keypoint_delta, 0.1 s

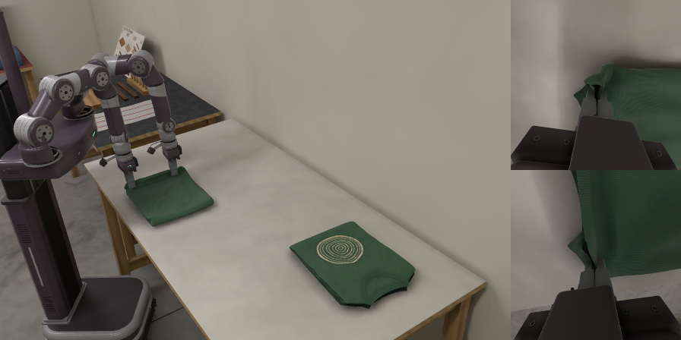R -593 1096 1831, 4 100 -4, 55 -6 -84, 6. L -424 1096 1923, 2 100 -6, 44 -6 -90, 6. Base. Camera 1137, -3 50 87, 100 6 0

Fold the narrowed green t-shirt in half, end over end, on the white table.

R503483495499500500494501507 L503483494495502510499500502 B500500500
